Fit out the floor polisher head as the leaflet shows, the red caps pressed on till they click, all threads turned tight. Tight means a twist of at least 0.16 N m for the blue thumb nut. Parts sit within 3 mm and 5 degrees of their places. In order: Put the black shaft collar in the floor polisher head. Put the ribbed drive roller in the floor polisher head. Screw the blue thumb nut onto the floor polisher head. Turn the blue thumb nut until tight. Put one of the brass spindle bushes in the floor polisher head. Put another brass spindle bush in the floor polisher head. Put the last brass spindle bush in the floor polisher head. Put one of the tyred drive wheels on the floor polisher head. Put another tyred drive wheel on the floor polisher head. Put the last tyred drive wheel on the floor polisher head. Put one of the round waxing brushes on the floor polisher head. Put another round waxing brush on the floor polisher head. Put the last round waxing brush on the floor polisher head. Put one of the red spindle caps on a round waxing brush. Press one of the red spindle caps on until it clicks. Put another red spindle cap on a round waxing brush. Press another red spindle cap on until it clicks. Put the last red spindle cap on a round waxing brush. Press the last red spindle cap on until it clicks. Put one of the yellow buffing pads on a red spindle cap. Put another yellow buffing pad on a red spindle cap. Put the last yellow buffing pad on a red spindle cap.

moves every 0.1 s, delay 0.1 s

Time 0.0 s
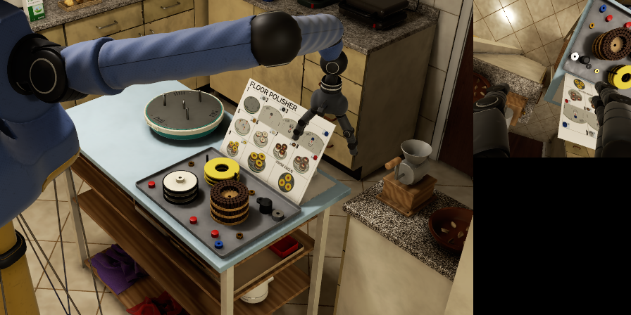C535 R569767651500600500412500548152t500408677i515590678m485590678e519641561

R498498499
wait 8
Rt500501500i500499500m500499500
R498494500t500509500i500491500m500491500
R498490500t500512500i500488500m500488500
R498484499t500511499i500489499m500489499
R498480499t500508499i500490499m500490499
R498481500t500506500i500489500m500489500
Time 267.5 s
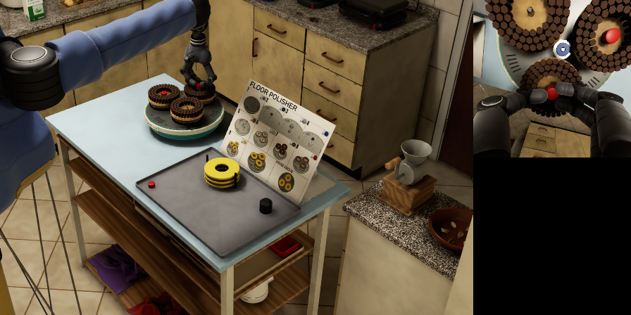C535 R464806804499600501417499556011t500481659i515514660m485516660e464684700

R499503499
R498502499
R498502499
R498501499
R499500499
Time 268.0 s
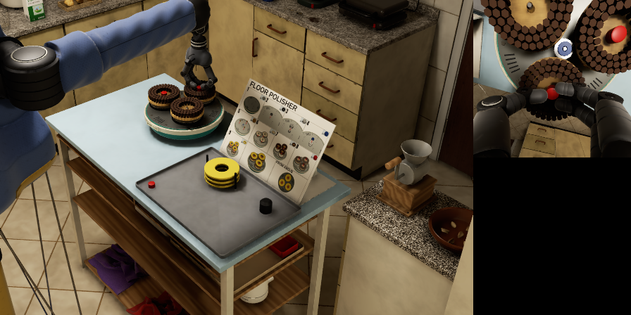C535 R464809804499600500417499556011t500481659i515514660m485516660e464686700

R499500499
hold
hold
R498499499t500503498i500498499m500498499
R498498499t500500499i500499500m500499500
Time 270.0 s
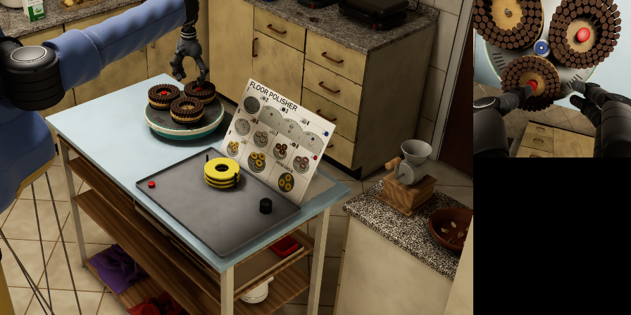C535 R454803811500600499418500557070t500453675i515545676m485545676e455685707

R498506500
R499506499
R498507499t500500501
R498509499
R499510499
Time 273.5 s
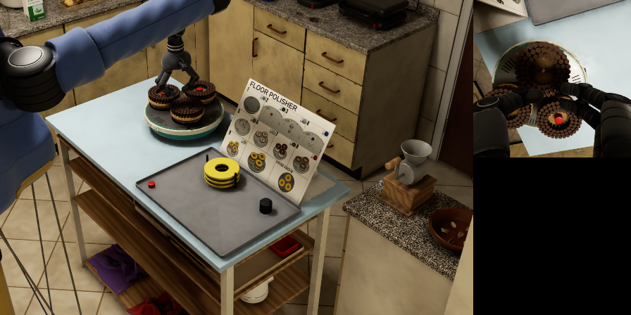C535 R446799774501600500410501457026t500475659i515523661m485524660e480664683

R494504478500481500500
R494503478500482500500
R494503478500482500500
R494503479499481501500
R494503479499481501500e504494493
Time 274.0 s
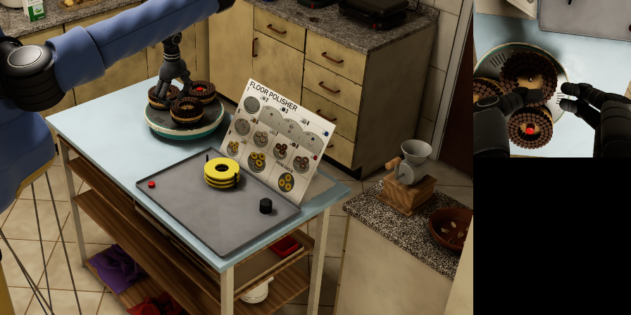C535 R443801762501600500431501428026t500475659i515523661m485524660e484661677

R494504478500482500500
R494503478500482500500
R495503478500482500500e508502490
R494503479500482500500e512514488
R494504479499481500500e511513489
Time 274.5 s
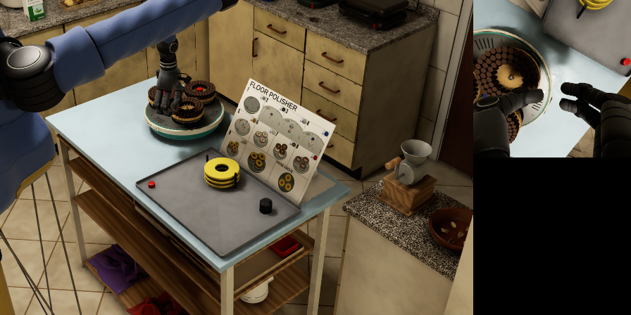C535 R441804751501600500460500408026t500475659i515523661m485524660e488658673

R495504478499481500500
R494503479500482500500
R493503478500482500500
R493503478500481500500e510512488
R494503479499481501500e513520485
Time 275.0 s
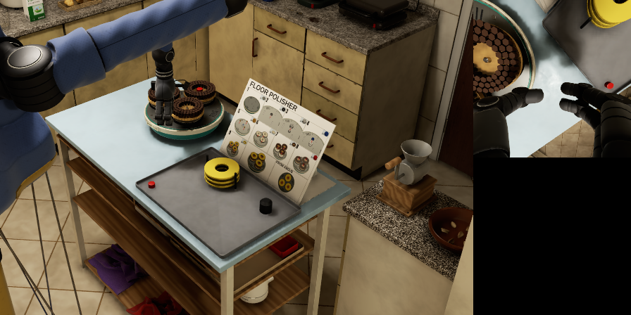C535 R439807739501600500495500400026t500475659i515523661m485524660e492660667

R495504478499482501500e514523483
R495504478500482500500e512519484
R494504479500482500500
R493504479500482500500
R493503479500481500500
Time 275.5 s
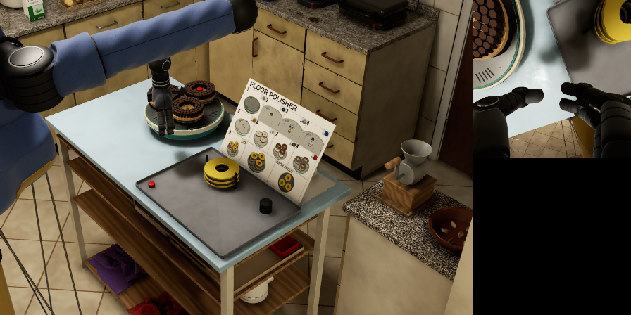C535 R437809727500600500530500405026t500475659i515523661m485524660e498668659

R494503478500481500500
R495504478500482500500
R495505479500482500500e510518484
R494505479499482500500e510519485
R494506478499482500500
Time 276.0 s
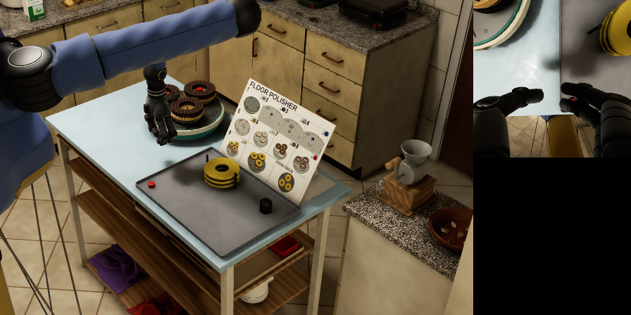C535 R434812716500600500561500421026t500475659i515523661m485524660e502671654

R494506480500481500500
R494507481500483500500
R496503488500490500500
R498500495500496500500
hold
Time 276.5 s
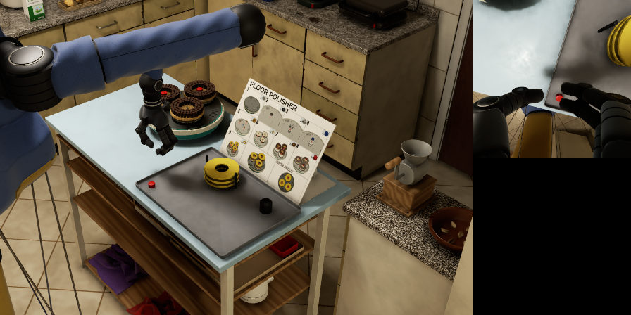C535 R432816706500600500582500443026t500475659i515523661m485524660e504674650

hold
hold
hold
R498499501
hold
hold
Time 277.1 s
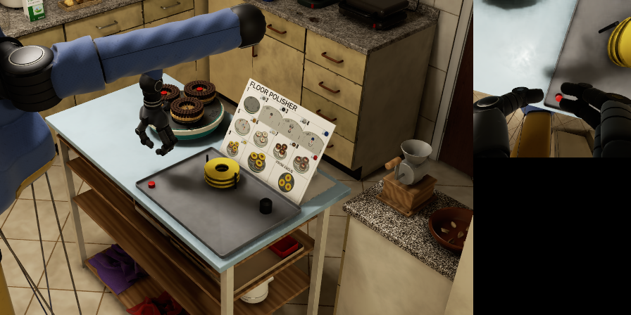C535 R432816706500600500582500443026t500475659i515523661m485524660e504674650

hold
R497502491500492500500
R495507483500485500500
R494509480500482500500e507519486
R494509481500481500500e508524484
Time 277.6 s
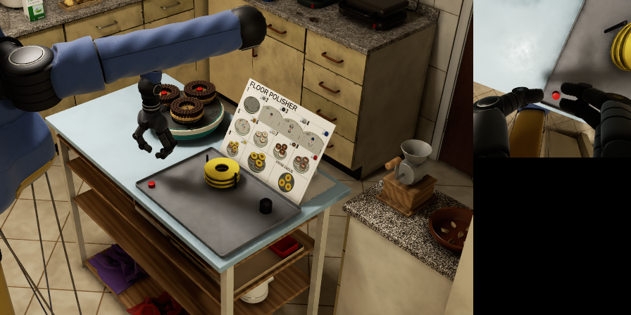C535 R431818702500600500590500456026t500475659i515523661m485524660e504675649

R495511481500481500500e506517488
R495512483500482500500
R495513484500483500500
R495513485500485500500
R496517487500490500500
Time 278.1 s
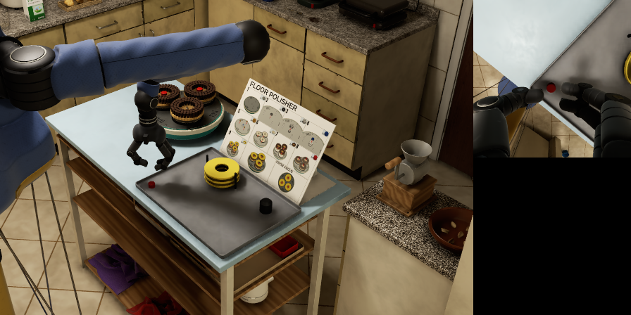C535 R429825692500600500599500489026t500475659i515523661m485524660e507683644

R496521488e506530485
R497520491e506531484
R498516495
R498509499
R498505500
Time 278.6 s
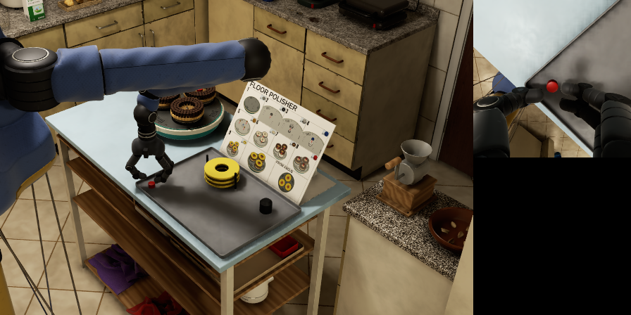C535 R428836688500600499600500495026t500475659i515523661m485524660e508695641

R498502500
R499501499
R499500499
hold
hold
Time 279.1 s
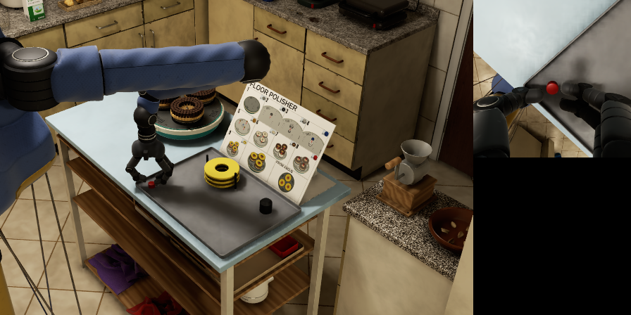C535 R428837688500600500600500495026t500475659i515523661m485524660e508696641

hold
R498501501
R499503501
R499504501
R499503501501500500500
R499503501
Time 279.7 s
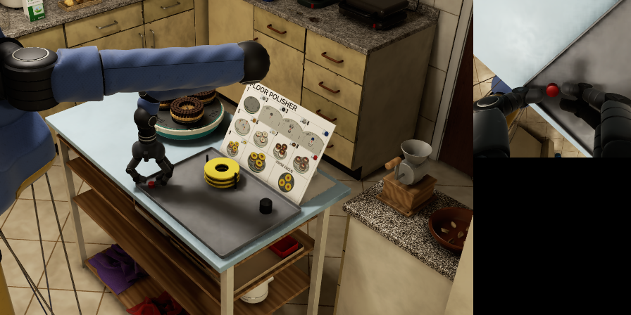C535 R428839688500600500600500495026t500475659i515523661m485524660e507697641

R499502501
hold
hold
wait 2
R499499500500499500500t500505500i500494500m500495500
hold
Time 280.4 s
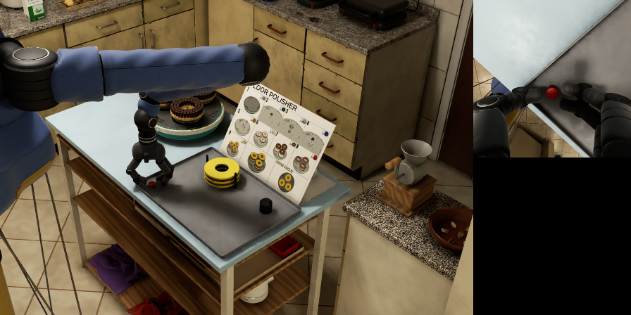C535 R428840689500600500600500495026t500475659i515523661m485524660e507698641

Rt500505500i500494500m500494500
Rt500503500i500494500m500494500
Rt500503500i500494500m500494500
Rt500503500i500494500m500494500
Rt500499499i500494499m500499499
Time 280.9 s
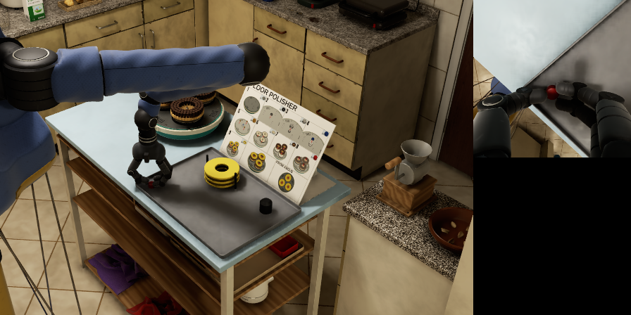C535 R428840689500600500600500496012t500481659i515514661m485516661e507698641

Rt500501498i500498498m500498498
Rt500504497i500498497m500497497
Ri500499498m500498499
hold
Rm500497499
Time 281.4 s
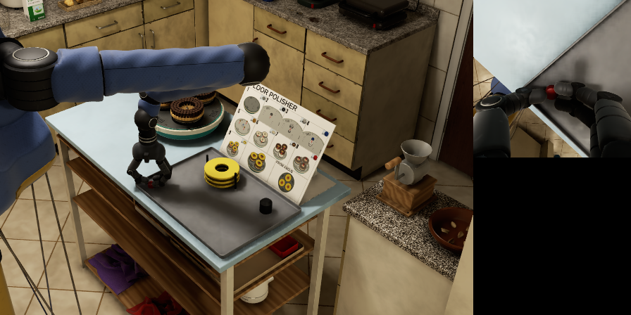C535 R428840689500600500600500496011t500480658i515512660m485515660e507698641

R498498500
R499493500
R499487500
R500480505
R502476510500502500500
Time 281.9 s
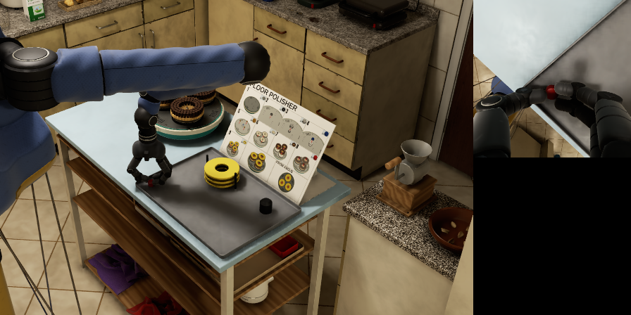C535 R429837689500600500600500496011t500480658i515513660m485515660e508697641

R503480513500508500500
R503485513499513500500
R503488513499517500500e499492503
R503488515500519500500m500496498
R504488516500519499500t500505498i500497499
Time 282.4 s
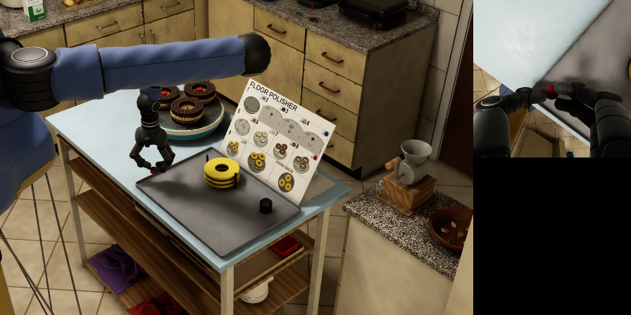C535 R431828696500600500598500478011t500480658i515513660m485515660e508691642

R504488516500519499500
R504488516500519500500
R504489516500518500500i500497498m500495498
R504489516500518499500
R504489516500519499500e499495504
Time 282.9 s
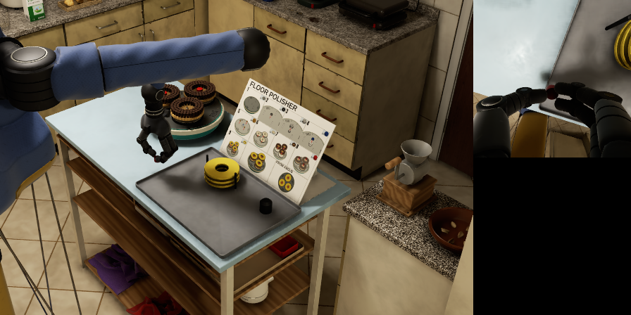C535 R433822705500600500583500445011t500480659i515513660m485515660e507688644

R504489516500519500500e499494503
R504489517500519500500
R504489517500519500500
R503490517500519500500
R504490517500519499500
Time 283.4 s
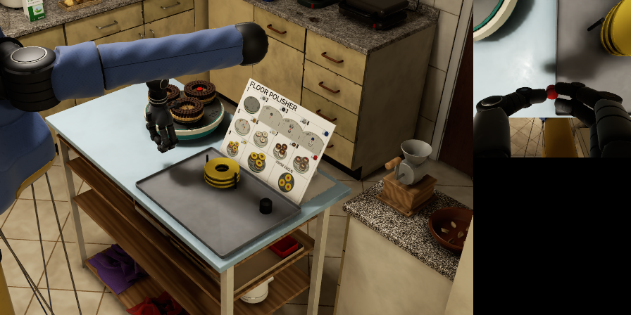C535 R436817714500600500558500419011t500480659i515513660m485515661e506686647

R504490516500519499500
R504489517500519499500
R504490517500518500500
R504490517501518500500
R504490516501519500500
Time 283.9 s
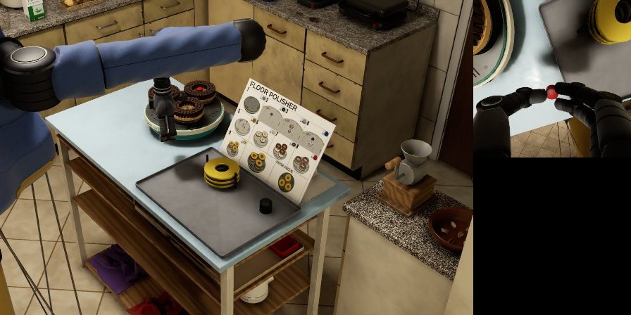C535 R439812724500600500526500403011t500480659i515513660m485515661e504685650

R504490517500519499500e497496508
R504490517500519499500e496495509
R504490517500519500500
R504490516500519500500
R504491516500519499500
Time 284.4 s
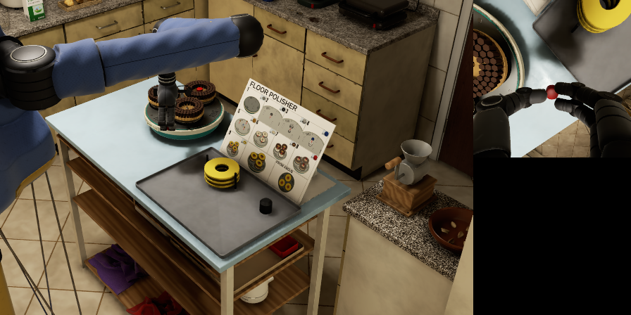C535 R442807733500600500490500401011t500480659i515513660m485515661e503683653

R504490517500519499500e494490511
R504490517500519500500e493482512
R504489518501518500500e495488508
R504490518501518500500e495498508
R505491516500519500500e493493511
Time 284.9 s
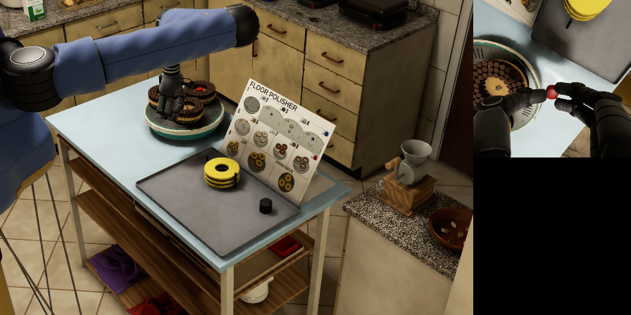C535 R445803743500600500455500411011t500480659i515513660m485515661e500678659

R505491517500519500500e492484512
R504492518500519499500e493491511
R504492518500519499500e494500510
R505493518500519500500e494503510
R504494518501519500500
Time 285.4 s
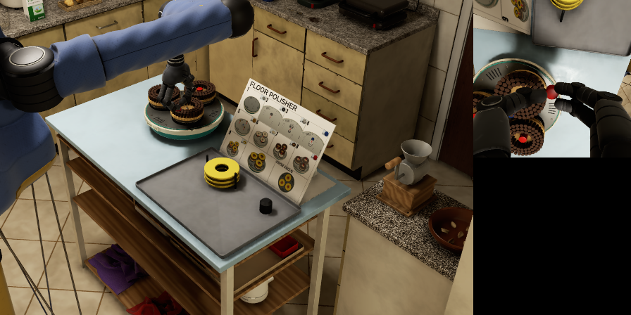C535 R448799752500600500426500432011t500480659i515513660m485515661e496673664

R504495518501519499500
R505496518500519499500e491494513
R504497518500518500500e489491515
R504499517500517500500e491499513
R504504515500516500500
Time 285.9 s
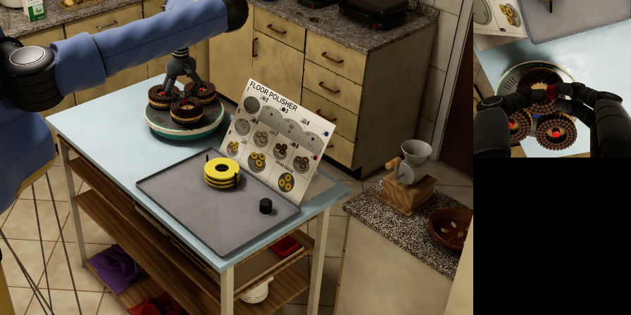C535 R451797763500600500407500463011t500480659i515513660m485515661e491671671

R504509514501511499500
R503513513501506499500
R501514509t500504497i500499500m500497498
R500514504
R499510501
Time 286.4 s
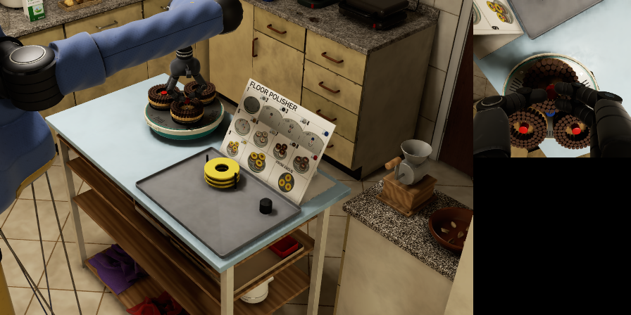C535 R454803770500600500402500480011t500480659i515513660m485515661e488676676

R498505500
R498502499
hold
R499499499500501500500
hold
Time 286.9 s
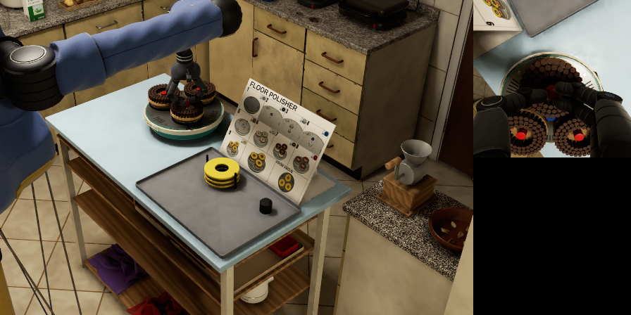C535 R454807770500600500402500480011t500481658i515513661m485516661e488679676

R498499500
hold
hold
hold
R499500500500499500500
R499501500
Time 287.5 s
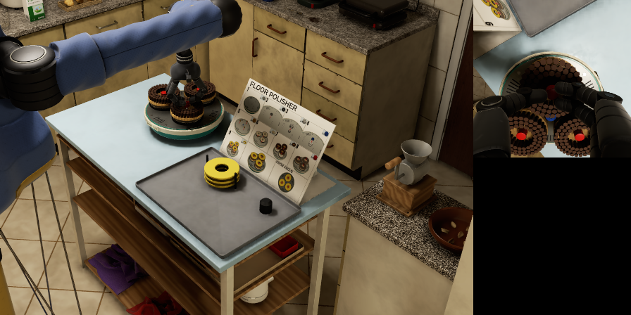C535 R454807771500600500402500481011t500481658i515513661m485516661e488679676

R499503499
R499503499
R499502500
R498501500
hold
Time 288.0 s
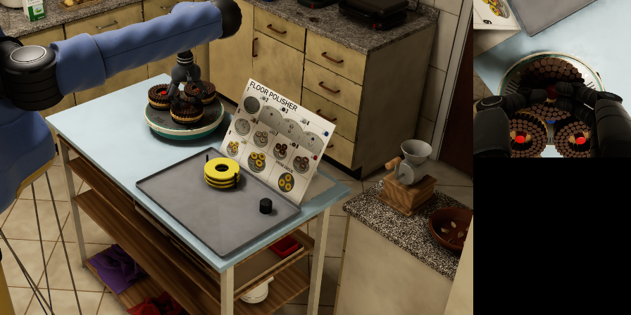C535 R454809771500600500402500480011t500481658i515513661m485516661e487680677

hold
R499499499
hold
hold
R499498500t500502499
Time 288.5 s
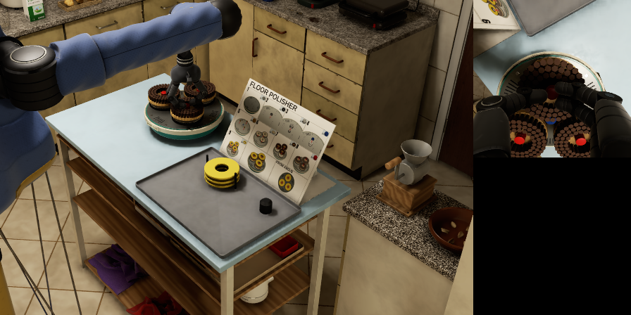C535 R454809771500600500402500480011t500481658i515513661m485516661e488681677

R498497500500501500500t500501500i500499500m500499500
Rt500499500i500501500m500501500
R499497499t500498500i500503500m500503500
R499496499t500496500i500504500m500504500
R498495500t500490501i500513500m500510500
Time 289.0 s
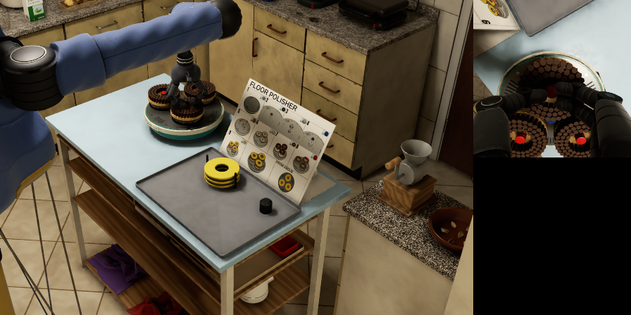C535 R454809771500600500402500481013t500480658i515514661m485517661e488681677

R496492499t500484502i500520500m500517500
R494489499t500484509i500525513m500523513
R491487498t500484516i500519515m500518515
R487487497i500510511e497492503
R484489497i500504505m500504505e497493503
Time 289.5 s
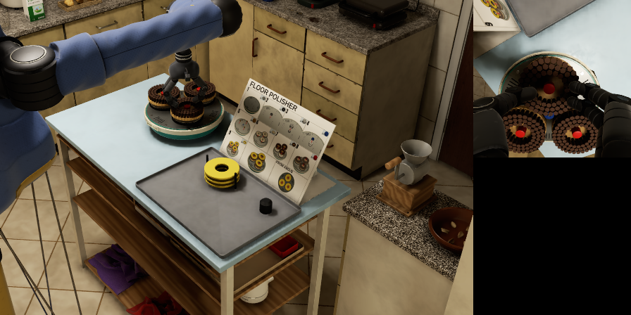C535 R452805770500600500402500481060t500459668i515542672m485542672e488678676

R482492497t500497502i500501502e497500504
R482496496t500499500e497503504
R483500496t500499499
R487504497
R492504499
